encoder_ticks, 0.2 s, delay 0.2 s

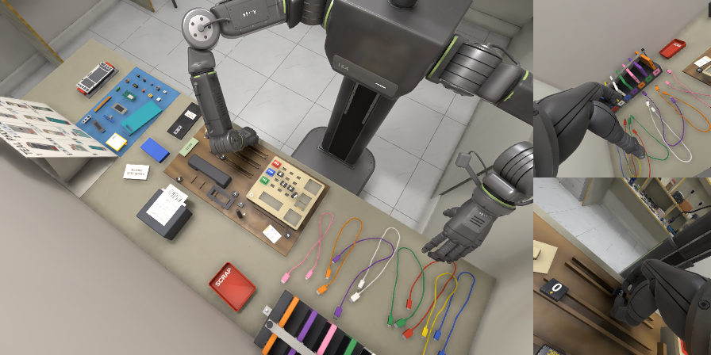R joints 94 40 -134 94 120 -75 -142, 381 -247 840, 0 0 -100, -100 -1 0, 5, tips 14 26 90, 15 50 91, 6 37 59, -8 34 53, -17 33 48. L joints 133 89 -112 131 79 -77 43, 423 332 1130, 0 0 -100, -100 0 0, 81, tips 13 10 103, 18 -89 104, 3 -90 105, -11 -90 102, -24 -88 86. Torso joints 753. Base. Camera 711 111 1738, -28 -23 -93, -58 81 -3
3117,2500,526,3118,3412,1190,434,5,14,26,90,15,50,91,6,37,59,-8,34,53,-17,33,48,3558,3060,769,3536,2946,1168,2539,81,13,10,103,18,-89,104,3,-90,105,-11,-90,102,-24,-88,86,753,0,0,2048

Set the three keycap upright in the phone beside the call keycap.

3158,2531,526,3140,3464,1195,498,0,15,30,88,16,45,90,6,37,55,-8,34,51,-17,33,45,3558,3059,769,3536,2946,1168,2539,81,13,10,103,18,-89,104,3,-90,105,-11,-90,102,-24,-88,86,753,0,0,2048
